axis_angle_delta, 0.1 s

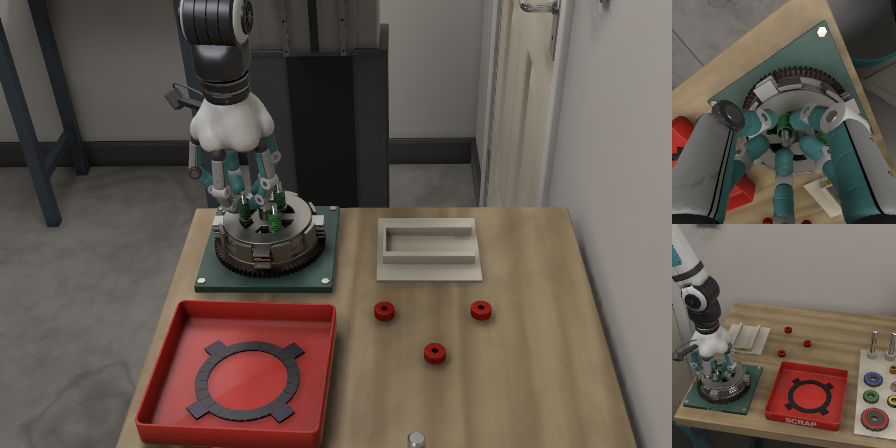R 478 -42 948, 0 0 -100, -7 100 0, 30, tips 0 -24 147, 22 -7 147, 14 19 147, -13 18 147, -22 -7 147. Base. Camera 1372 173 1562, -80 -8 -59, -7 100 -5

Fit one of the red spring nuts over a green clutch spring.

position: 0.3 0.6 2.0; rotation: -0.01 0.01 1.00 7.3; gripper: 3.5; thumb: 0.0 -0.2 0.0; index: 0.2 -0.1 0.0; middle: 0.1 0.2 0.0; ring: -0.1 0.2 0.0; little: -0.3 -0.1 0.0
